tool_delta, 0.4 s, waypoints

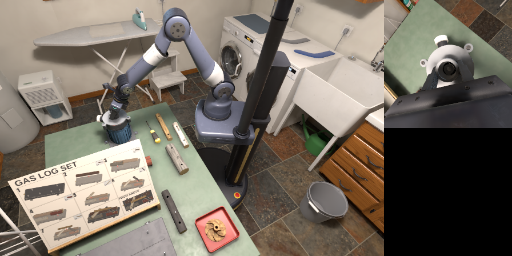R -374 752 773, -46 89 4, 10 1 99, 48. Base. Camera 1724, 3 74 68, 100 -5 0

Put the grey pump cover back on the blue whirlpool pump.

R499500502499499501490 B500500500
